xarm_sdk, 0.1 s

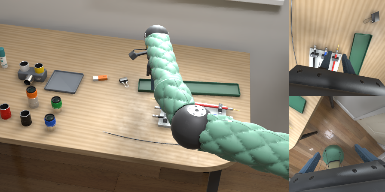R 600 -230 216, 0 0 -100, 0 -100 0, 110. L 979 238 103, -1 0 -100, 61 -79 -1, 33. Camera 26 1165 1140, 57 -52 -64, -66 -75 2
right.set_servo_cartesian([600.1, -230.1, 216.2, 180.0, 0.1, 0.0])
right.set_gripper_position(850)
left.set_servo_cartesian([979.3, 237.8, 103.4, -179.6, 0.3, 37.8])
left.set_gripper_position(255)

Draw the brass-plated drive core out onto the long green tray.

right.set_servo_cartesian([599.9, -230.0, 216.2, 180.0, 0.1, 0.0])
left.set_servo_cartesian([985.7, 234.8, 75.5, -180.1, -0.2, 38.1])
